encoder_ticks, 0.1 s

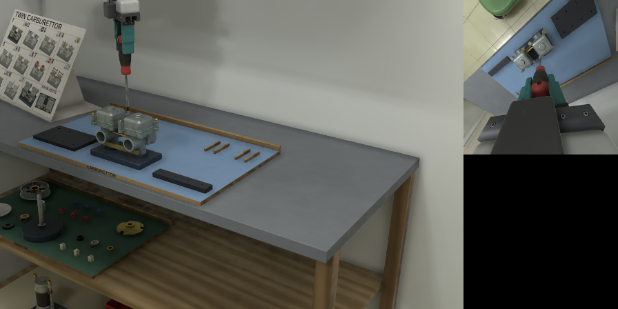R joints -62 82 87 127 -85 -97 142, 655 1 299, 0 0 -100, 45 89 0, 31. Torso joints 595. Base. Camera -581 -1080 705, 78 48 -39, 53 -85 2
1343,2984,3041,3488,1078,948,3669,31,595,0,0,2048

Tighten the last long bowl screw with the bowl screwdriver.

1343,2984,3039,3488,1077,947,3711,22,595,0,0,2048
